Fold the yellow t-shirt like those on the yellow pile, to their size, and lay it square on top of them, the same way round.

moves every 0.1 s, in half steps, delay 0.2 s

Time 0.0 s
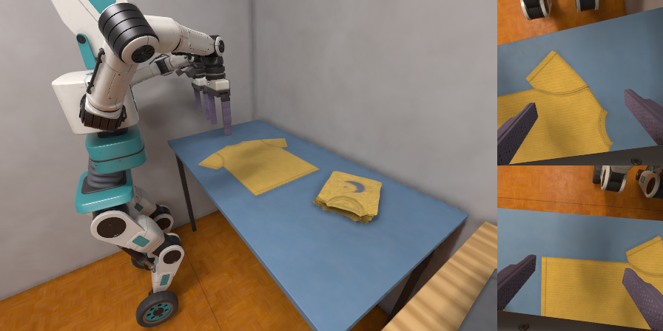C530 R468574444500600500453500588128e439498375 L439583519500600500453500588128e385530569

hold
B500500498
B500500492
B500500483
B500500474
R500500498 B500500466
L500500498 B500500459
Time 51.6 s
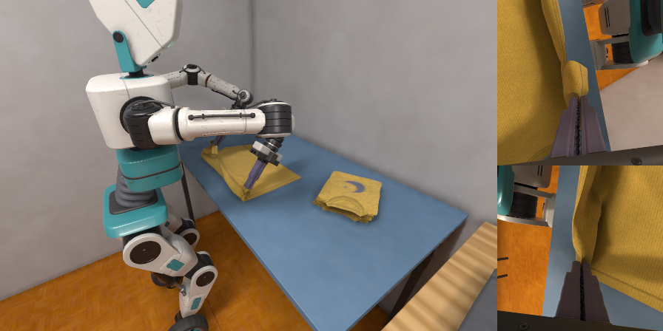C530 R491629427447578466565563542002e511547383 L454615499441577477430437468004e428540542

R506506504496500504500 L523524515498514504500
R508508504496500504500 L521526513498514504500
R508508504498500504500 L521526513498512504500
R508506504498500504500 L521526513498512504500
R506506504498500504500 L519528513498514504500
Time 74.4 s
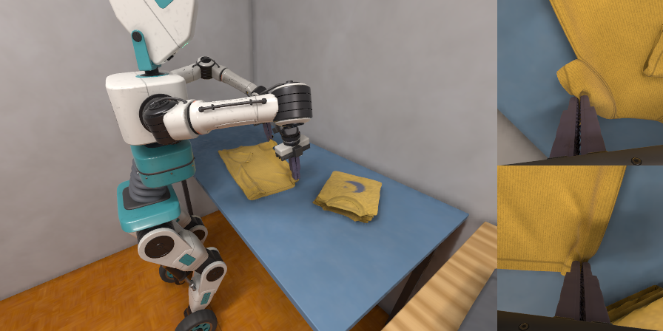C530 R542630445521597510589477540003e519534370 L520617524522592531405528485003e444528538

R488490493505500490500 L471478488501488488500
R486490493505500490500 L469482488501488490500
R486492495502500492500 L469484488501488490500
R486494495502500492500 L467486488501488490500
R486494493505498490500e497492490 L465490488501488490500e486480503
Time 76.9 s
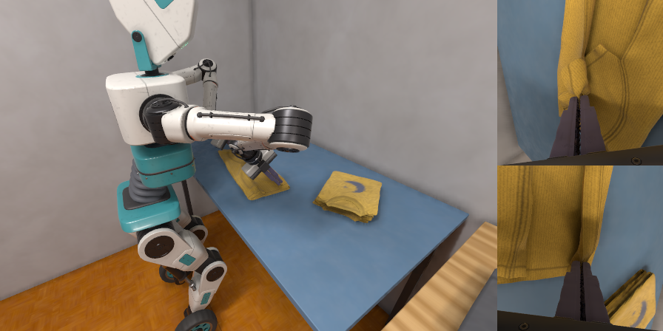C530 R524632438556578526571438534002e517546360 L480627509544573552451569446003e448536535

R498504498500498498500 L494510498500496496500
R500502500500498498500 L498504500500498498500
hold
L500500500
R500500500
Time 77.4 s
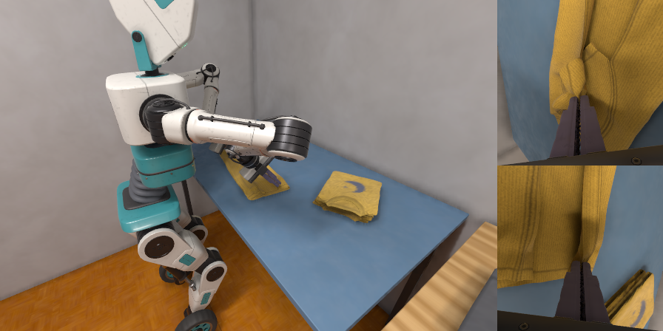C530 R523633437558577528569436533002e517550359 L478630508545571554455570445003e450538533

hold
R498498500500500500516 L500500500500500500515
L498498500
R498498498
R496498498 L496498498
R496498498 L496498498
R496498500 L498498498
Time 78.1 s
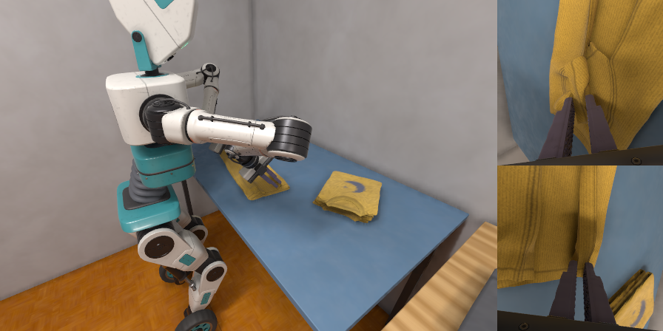C530 R522632437558577528569436533018e517550359 L478630508545571554455570445018e450538533

R496496498 L498496498
R494496498 L494494496
R492492498 L492492496
R488488497 L488490495
R488482495498502502500 L486486497498500502500
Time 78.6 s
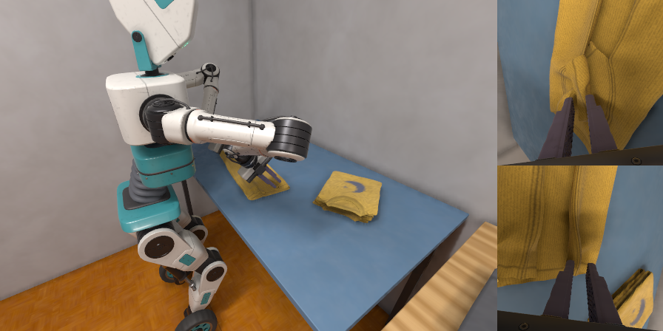C530 R521631436558577528569436533018e517549358 L477628507545571554455570445018e450538533

R486480495498504506500 L484484497494498504500
R486478499495504512500 L484482501490496507500
R488478499493506516500 L482482505485494513500
R488478503493508518500 L483480511481494513500
R490478505493508520500 L483482513479494513500
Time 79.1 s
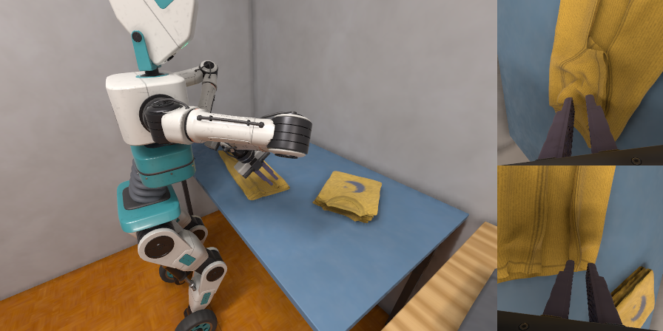C530 R517626436553582524575442533018e517545359 L472624507539577550452563439018e445533538

R492476508493508520500 L485482515481494515500
R492476508493508520500 L487480517481496515500
R491476510493508520500 L489482521481496513500
R493478514493508520500 L489484525481494513500
R497480518493508520500 L491482528479494513500
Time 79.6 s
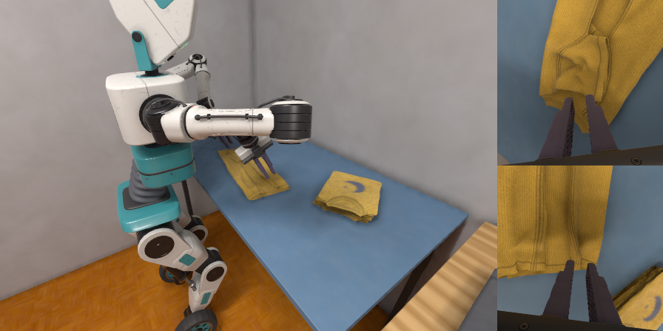C530 R515620437540591515585458530018e517538361 L469619511527589537449546428018e428527552

R499482520493508520500e505480524 L492482530479494513500
R499482520493508518500e505480526 L494484530481494513500
R501484520493508516500 L497488528483496513500
R501488518495506514500 L499490524486496509500
R501492516497504512500 L499492520490496507500
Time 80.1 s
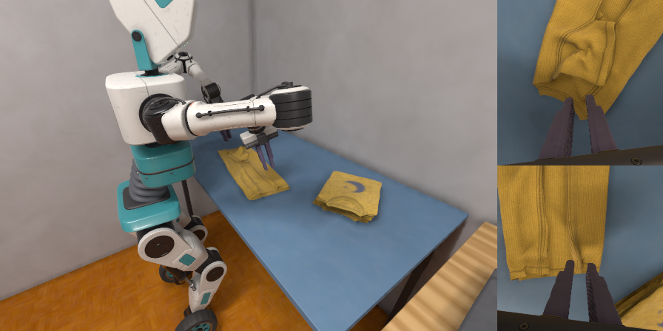C530 R514614443522597506594477525018e518533368 L467614519513597520448523418018e411526561

R501496510 L499496512
R502498504500500502500
L500500500500500500500
R500500500
hold
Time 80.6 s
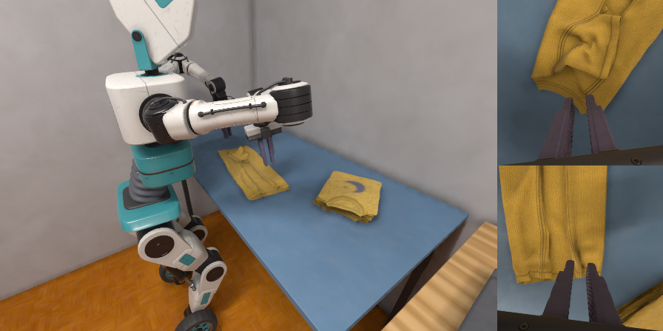C530 R514613445517599504596483523018e519533370 L467613522509598515449518416018e408527562

B497500505
B488500517
B480500528
L494498502 B480499529
B488499518
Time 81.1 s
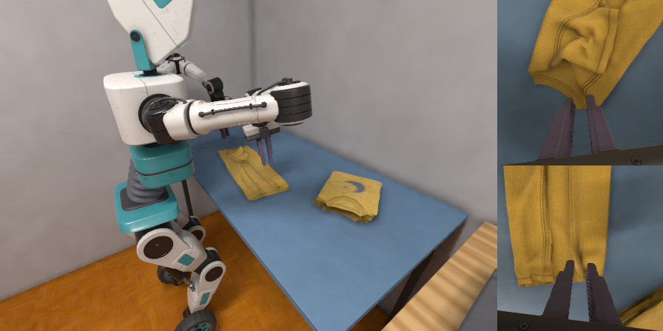C530 R510613448516599505595483528018e518533373 L459613523509598515453517414018e398527560

L504502500 B496500512
L506502499 B498500519
R500500502 L500500500 B495500536
L496498501 B492500551
R498498502 B491500562
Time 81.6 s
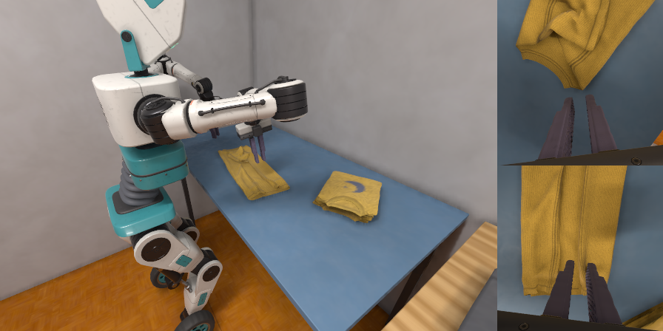C530 R503613457516598507591483538018e519533381 L444613526507598516463518409018e382527557

R500500502 B490499567
B490499566
L498500499 B490499561
B492500551
B494500538
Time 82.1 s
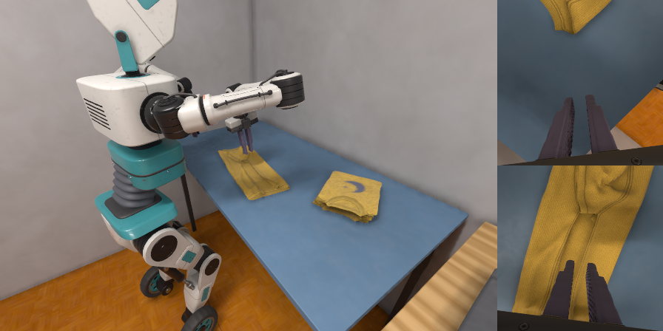C530 R490613477514598510580483557018e522533409 L417613531504598517483518403018e347527546

L503500499 B497500522
hold
R503500499 L504500500
hold
hold
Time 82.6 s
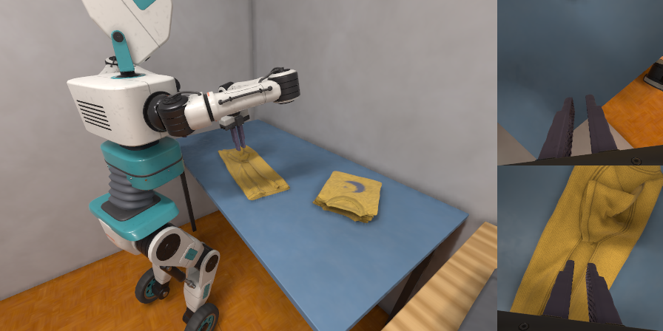C530 R485613483513598511576483563018e522533417 L408613531502598517491518402018e338527541

R498500499 L498500499
hold
hold
R503500504500502500512 L503500499500504500512
R504500509500506500500 L507500499500508500500
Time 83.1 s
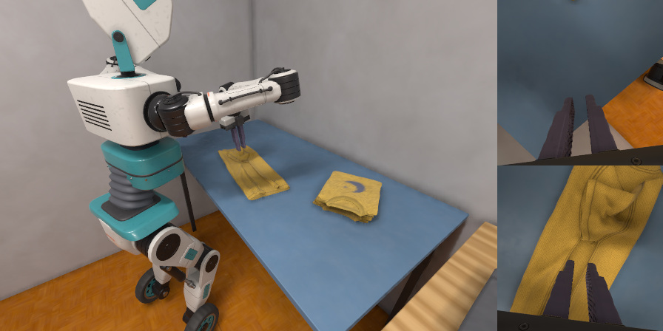C530 R485613482513598511576483563018e522533417 L408613531502598517490518402018e338527541

R506500515499510502500 L512500500500514500500
R507498520499514502500 L516498500497520501500
R510498524499518502500 L520498497497524501500
R511500526499520502500 L523500496498528499500
R511500529501522503500 L524500497498532499500
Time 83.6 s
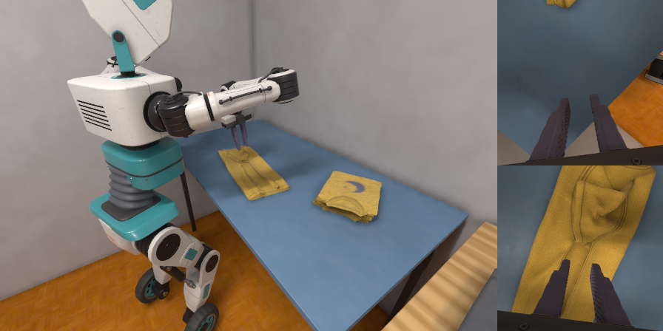C530 R487613487513599509583484554030e521533420 L412613531504599516476516404030e340527542

R509500533502524501500 L526500498497534501500
R511500534501524503500 L529500498497536501500
R510500535501524503500 L527500497499536502500
R509500534501526503500 L527500497499536502500
R509502533501526503500 L527502497497536501500e518498501
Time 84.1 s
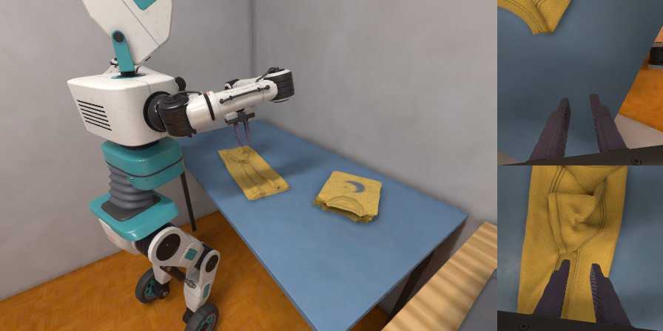C530 R490613496512599506593486535030e518534427 L419613530508599512447514417030e344528542

R509504533501526503500 L526504498497536501500
R508504532502526501500 L524502497499536502500
R505502532502526501500 L524504497499538502500
R506504531501524503500 L524504497499538502500
R506506531501524503500 L524504497497536501500
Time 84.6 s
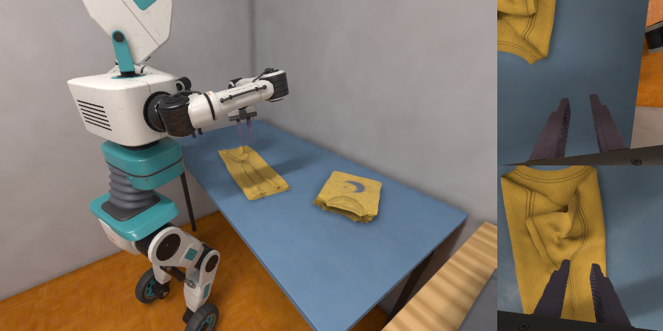C530 R492613504512599504599488510030e515535435 L426614529509599507421512440030e349529543

R504506530502526501500 L524504497499536502500
R502504529502526501500 L523506496499536502500
R502506529502526501500 L523506496499536502500
R502506529502526501500 L522506498499536502500
R502508529504526502500 L522508498499536502500
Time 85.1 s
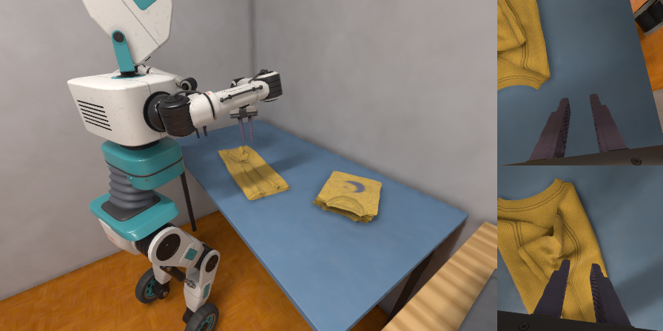C530 R493615512510599501599490486030e511537441 L432615528509600503405510470030e355531543

R501508528504526502500 L522508498499536502500e522500498
R501508528501526503500 L522508498502538501500e524502497
R499508527502524501500 L522508498502538501500e524506497
R496510528504524502500 L520510497501536503500
R497510526504526502500 L519510499501536503500
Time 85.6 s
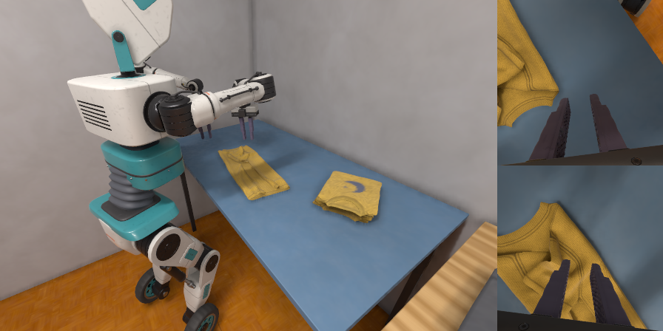C530 R493617520509600500592492462030e506540448 L438617528508600500400508505030e361533543

R497510526502526501500 L520510497499536502500
R495512525502526501500 L519512499499536502500
R495512525504526502500 L521512500502536501500
R496512523504526502500 L521512500502536501500
R494512524503526499500 L519512499502538501500
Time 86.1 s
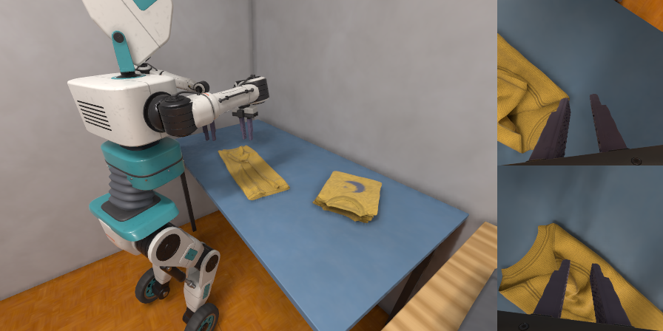C530 R492620527507600501580495440030e501543453 L444620527505600498408505539030e368536542

R492514523503526499500 L516514500502536501500
R492514523504524500500 L516514500504536502500
R493514521504524502500 L517514498504536502500
R491514520502526501500 L519514499502536501500
R488516521503526499500 L518516501502536501500
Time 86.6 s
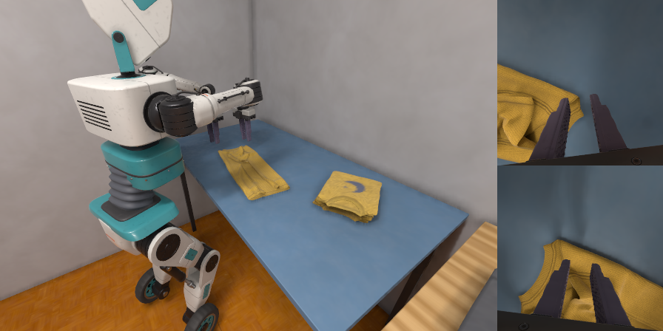C530 R490624533506600501564497423030e496546458 L448624527502600498427503568030e375539540

R489516519503524499500 L516516500502536501500
R490514518503522499500 L514514499502532501500
R491514516503520499500 L513512501502528501500
R492512514502518501500 L512512500502526501500
R494510511502516501500 L509512500502522501500
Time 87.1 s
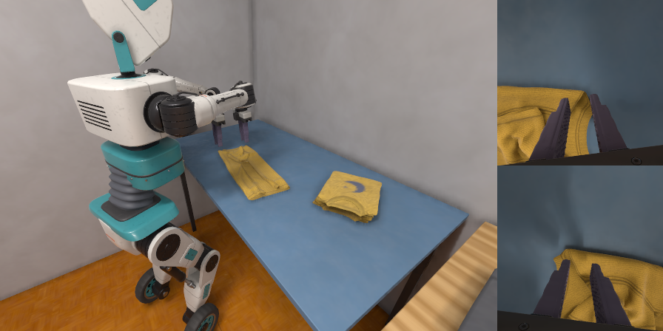C530 R487628538507600502543499410030e489549463 L453628527500600499454501589030e380542538

R493508508503510499500 L506508501502516501500
R496506507503506499500 L504504500501510498500
R496502503500504500500 L503502499
hold
R500500500 L500500500500500500500
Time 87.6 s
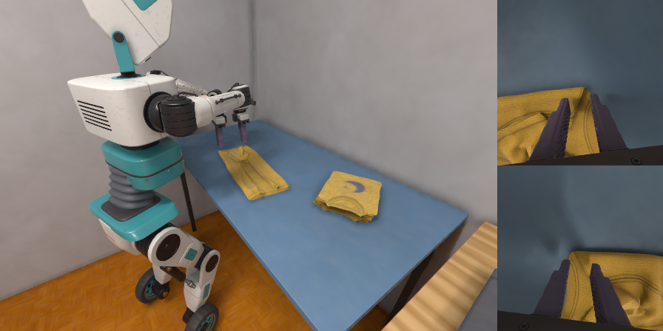C530 R486630540507600502536500407030e486550464 L454630527501600500464500593030e382544537

hold
R500502500500500500504 L500502500500500500504
R500506500499500502500 L500506500
R499510502498500504500 L499510502
R501514503496500503500 L499516502497500501500
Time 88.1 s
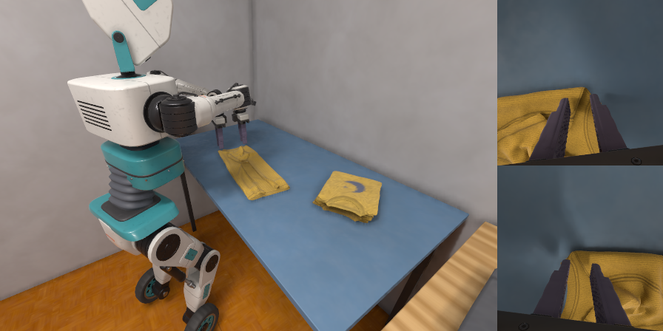C530 R486631540506600502536499407031e486551465 L454631527501600500464500593033e382544537

R501518503496500503500 L499520502496500500500
R501520503495500504500 L499520502
R503518504495500504500 L499518502498500499500e499502502
R501518503496500503500 L499516502498500499500
R499514502496500503500 L501512503498500499500
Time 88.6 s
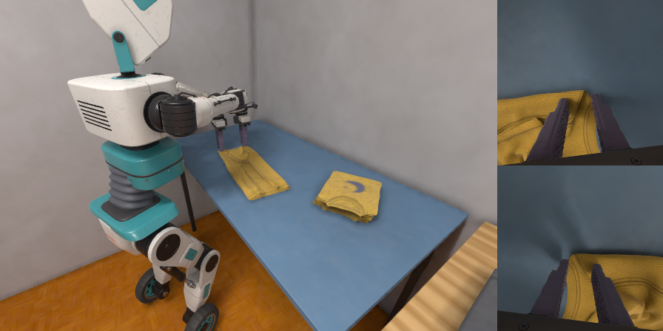C530 R486635541502600498536497407034e477555468 L454636527501600497464503593034e382547537

R500508500 L500508500
hold
hold
hold
hold
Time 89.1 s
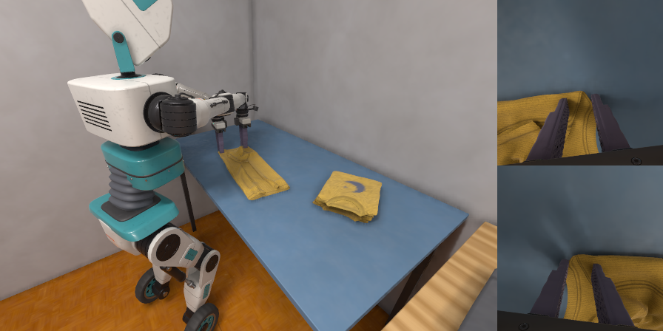C530 R486637541501600496536496407034e470558471 L454637527501600497464503593034e382547537

hold
L500502500
R500504500 L500506500
R500508500 L500508500
R500510500 L500510500
R501510498 L500510500
R499510497 L500510500
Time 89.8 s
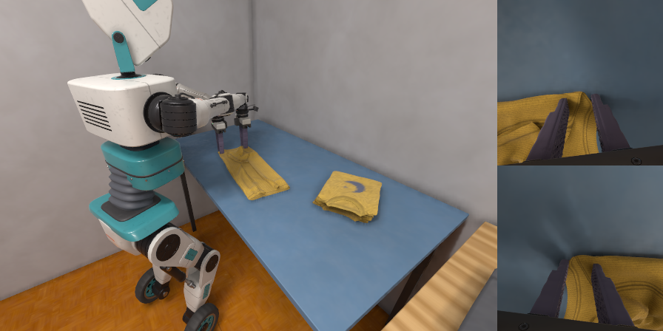C530 R486638541501600496536496407034e468558471 L454638527501600497464504593034e382548537

R498510499 L500512500
hold
hold
hold
hold
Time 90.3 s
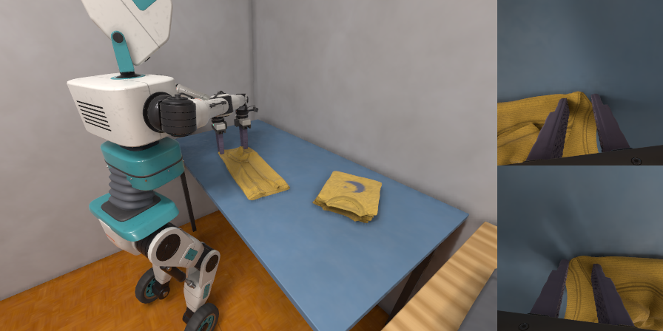C530 R486639541502600497536496407034e468559471 L454639527501600496464504593034e382548537

hold
R500510500500500500491 L500510500499500502491
hold
R498508499
R498508499499500502491
hold
R499510502501500503492 L496510503502500501491
